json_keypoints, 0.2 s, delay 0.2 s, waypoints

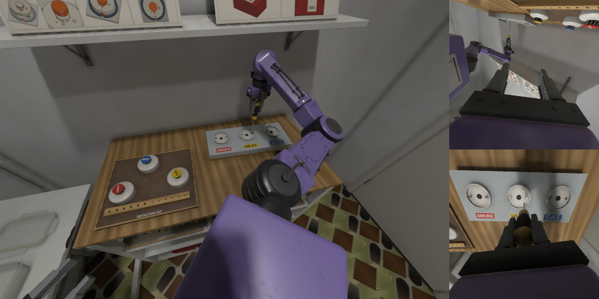R 241 -691 224, 0 0 -100, -64 -77 0, 30. L 396 81 194, 0 -100 -6, 100 0 -1, 60. Base. Head -62 49. Camera 86 -69 647, 30 -58 -76, -89 -46 0
{"right": {"points": [241.6, -691.7, 344.1, 257.5, -672.3, 224.1, 225.3, -710.6, 224.1]}, "left": {"points": [395.7, 200.5, 200.5, 436.3, 80.9, 193.4, 355.9, 80.6, 193.8]}, "base": [0.0, 0.0, 0.000], "head": [-1.091, 0.856]}

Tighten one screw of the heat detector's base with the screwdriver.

{"right": {"points": [242.8, -707.7, 337.8, 256.0, -692.2, 217.8, 229.3, -722.6, 217.8]}, "left": {"points": [396.4, 200.7, 201.6, 436.3, 80.9, 193.5, 355.9, 81.1, 193.9]}}
